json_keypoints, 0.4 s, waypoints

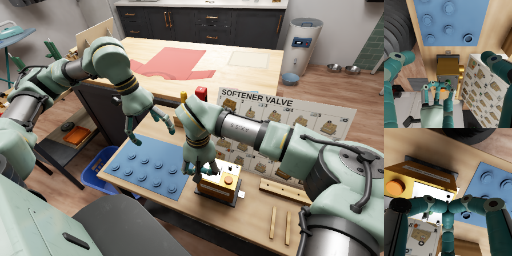R 401 81 139, 0 0 -100, -11 99 0, 3, tips 0 -10 132, 8 5 132, -8 5 132. L 384 247 238, 8 -27 -96, 68 72 -14, 109, tips 0 63 147, 54 -31 147, -55 -31 147. Base. Camera 178 -125 651, 49 49 -72, 64 -76 -8
{"right": {"points": [400.9, 80.8, 259.3, 402.6, 69.1, 139.3, 400.0, 92.3, 139.2], "thumb": [0.0, -9.9, 131.7], "index": [8.3, 4.6, 131.8], "middle": [-8.4, 4.7, 131.7]}, "left": {"points": [374.6, 278.8, 352.8, 428.5, 293.1, 228.4, 340.1, 200.4, 246.7], "thumb": [0.0, 62.5, 146.9], "index": [54.3, -31.2, 147.0], "middle": [-54.6, -31.4, 147.0]}, "base": [0.0, 0.0, 0.000]}

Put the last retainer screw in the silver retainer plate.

{"right": {"points": [399.5, 82.1, 251.3, 401.2, 72.3, 131.2, 398.9, 92.2, 131.3], "thumb": [0.0, -7.8, 130.5], "index": [3.3, 1.7, 127.9], "middle": [-3.4, 1.8, 127.8]}, "left": {"points": [374.5, 279.4, 352.7, 428.6, 293.8, 228.3, 339.9, 200.8, 246.7], "thumb": [0.0, 63.3, 147.3], "index": [53.9, -31.0, 146.4], "middle": [-55.0, -31.5, 147.0]}, "base": [0.2, 0.1, 0.000]}
